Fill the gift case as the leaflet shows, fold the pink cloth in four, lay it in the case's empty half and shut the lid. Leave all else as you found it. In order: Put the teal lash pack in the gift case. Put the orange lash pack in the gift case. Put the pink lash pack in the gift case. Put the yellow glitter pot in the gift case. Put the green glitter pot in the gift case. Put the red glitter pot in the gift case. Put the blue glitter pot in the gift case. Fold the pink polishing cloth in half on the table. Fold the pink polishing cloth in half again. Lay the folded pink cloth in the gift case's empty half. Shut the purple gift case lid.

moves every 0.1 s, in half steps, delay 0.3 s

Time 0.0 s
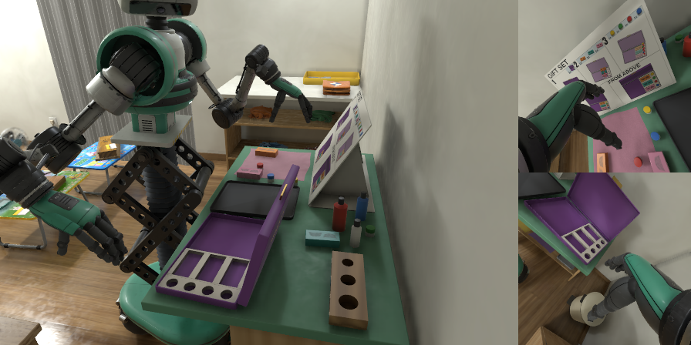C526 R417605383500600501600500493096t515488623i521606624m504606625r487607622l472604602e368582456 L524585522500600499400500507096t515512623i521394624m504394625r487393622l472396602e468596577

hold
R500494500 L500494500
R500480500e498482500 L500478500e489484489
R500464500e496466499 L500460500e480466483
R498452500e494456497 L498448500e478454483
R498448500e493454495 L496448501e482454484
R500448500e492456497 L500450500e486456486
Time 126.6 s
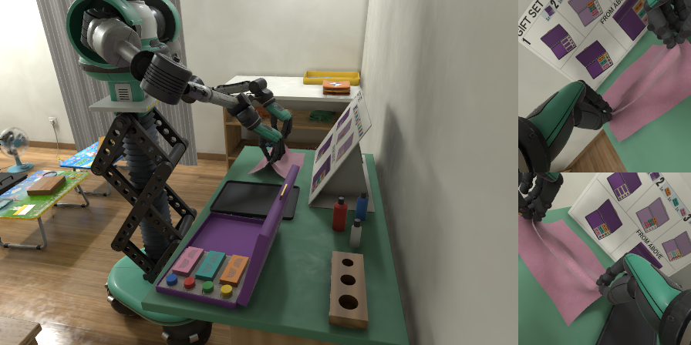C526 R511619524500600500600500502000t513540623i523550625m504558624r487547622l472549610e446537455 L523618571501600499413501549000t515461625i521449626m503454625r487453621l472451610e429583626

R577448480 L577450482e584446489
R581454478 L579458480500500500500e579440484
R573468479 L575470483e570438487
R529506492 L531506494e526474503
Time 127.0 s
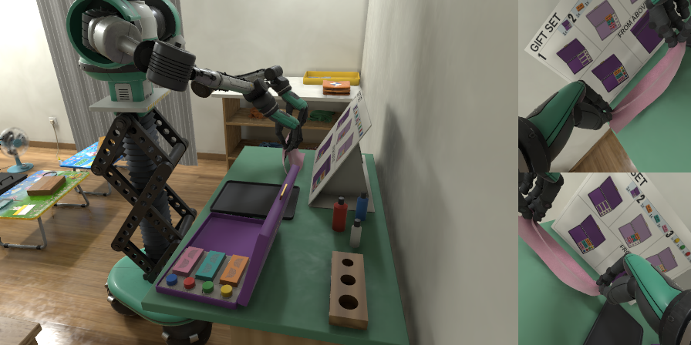C526 R527607520500600500600500502000t513540623i523550625m504558624r487547622l472549610e450530457 L539606567499600500412499548000t515461625i521449626m503454625r487453621l472451610e446573622

R481538504499500496500 L479540507499500494500e471524519
R452552512497500490500 L450554514497500490500e440550529
R446548513496500485500 L446548515496500485500
R446548511496502485500 L446546515496500485500
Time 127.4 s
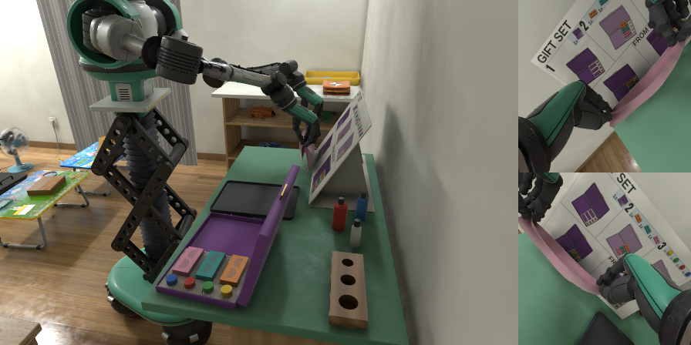C526 R534607518501600500600499502000t513540623i523550625m504558624r487547622l472549610e452530459 L546607566500600500413500549000t515461625i521449626m503454625r487453621l472451610e452568622

R450548512496502485500 L448548513496500485500
R450548514496500483500 L448548511496500483500
R446546513496500483500 L446544513496500483500
R444542513496500483500 L446540513496500483500
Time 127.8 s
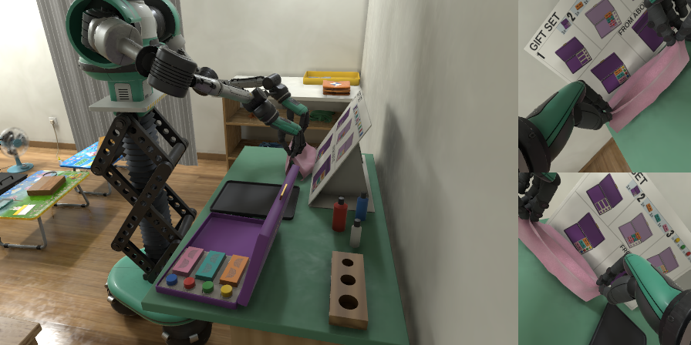C526 R523617520512599497599488502000t513540623i523550625m504558624r487547622l472549610e447538457 L535617569511599497413512548000t515461625i521449626m503454625r487453621l472451610e438578629

R446536513496500483500 L448536513496502483500
R448534513496500483500e485532504 L448534513496500483500
R450532514496500483500e487530508 L448532513496500483500
R452530512496500485500e487530508 L452528512496500485500
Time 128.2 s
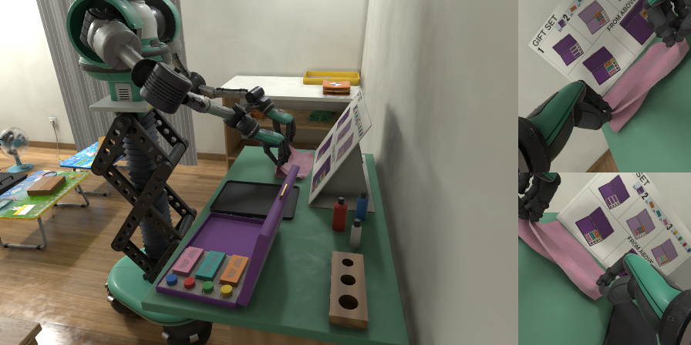C526 R512626523525597494597476502000t513540623i523550625m504558624r487547622l472549610e443546457 L524626571524597494416524548000t515461625i521449626m503454625r487453621l472451610e422582636

R459524509496500487500 L458522511496500487500
R475516505497500492500 L475516505
L492506501500500498500
R500502500
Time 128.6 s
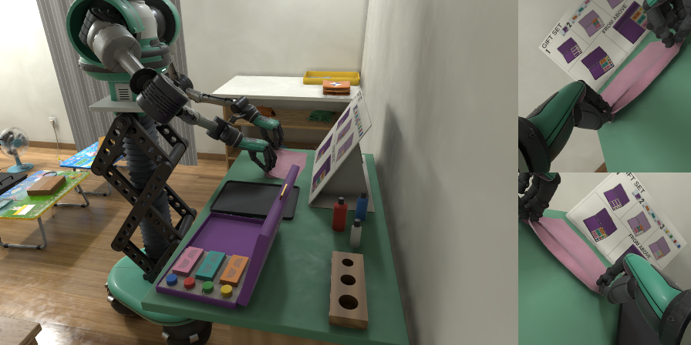C526 R502632525535593491594465503000t513541623i523550625m504558624r487547622l472549610e440553458 L514632574535593491419535547000t515461625i521449626m503454625r487453621l472451610e408584638

hold
hold
hold
Lt503473488i499515493m502504497r500498501l500498500
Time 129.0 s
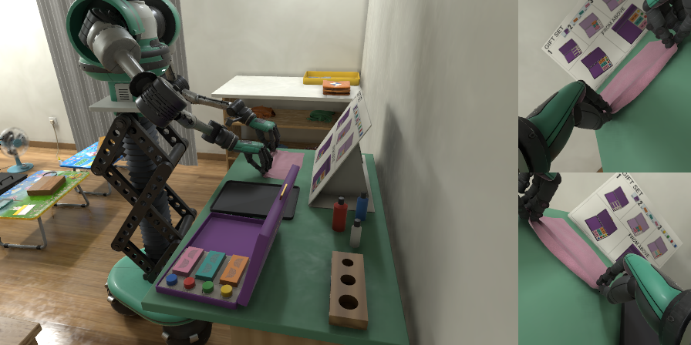C526 R501633526537593491593463503000t513541623i523550625m504558624r487547622l472549610e439553459 L513632574536593491419536547000t515461625i521449626m503454625r487453621l472451610e407585638

L502500500500500502500t501489495i500502498m501494500r500491501l499490501
L502498500501500504500t499508499i498488500m501481501r499480502l499482501
L500496500501500504500t498517500i496484500m500477502r500485500l500484500
L500490500503500510500t499519501i498483499m501484500r501492499
L502486498504500517500t500510501i499491500m500493500r501494499l501494499
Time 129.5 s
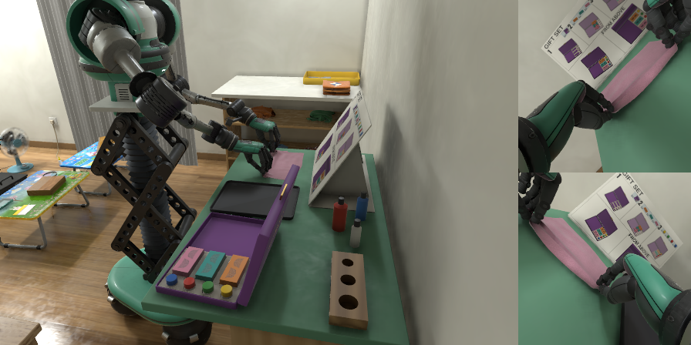C526 R501633526537593491593463503000t513541623i523550625m504558624r487547622l472549610e439553459 L513632574535593491419535547000t516458623i525447626m504450625r487447622l471445610e407584638

L506488497505500521500i499497500l501495499
Rm500496498 L508494497507500525500
L508496497507500527500t500499500
L509494495507500527500
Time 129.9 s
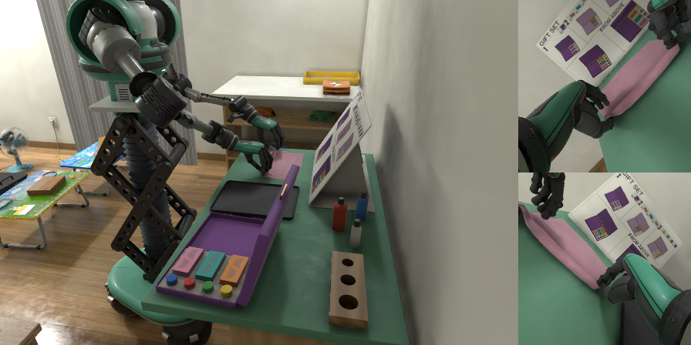C526 R501633526537593491593463503000t511542622i523549625m504559624r487547622l472549610e439553458 L513631574526596493416526547031t515476624i521430625m504431625r488433622l472430610e413583639

L508492497507500525500
Rt507521490 L506492497505500521500
hold
L500498498
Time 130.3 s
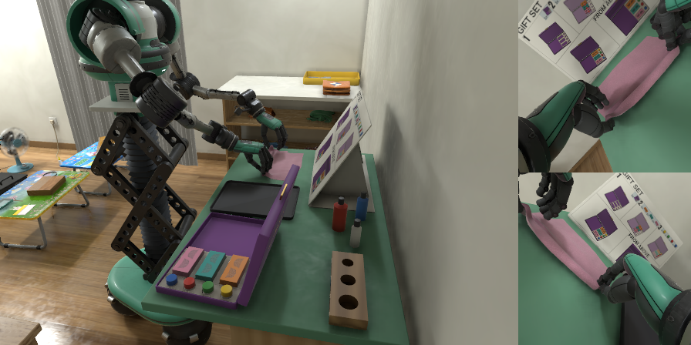C526 R501633526537593491593464503000t511543622i523549625m504559624r487547622l472549610e439553459 L514630573507600498413507548030t515476624i521430625m504430625r488431622l472428609e423582637

hold
L500498500500500500500
hold
hold
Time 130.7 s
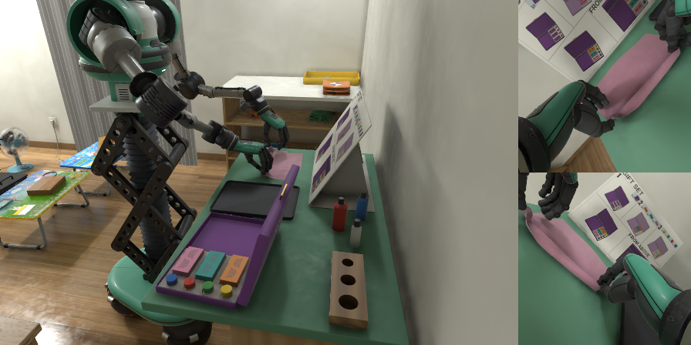C526 R501633526537593491593464503000t511544622i523548625m504559624r487547622l472549610e439553459 L514629573500600500413500548030t515476624i521430625m504430625r488431622l472428609e425582636

hold
hold
L496494501t500502500i500498500m500498500r500498500l500498500
L494488501
L496482499i500499500
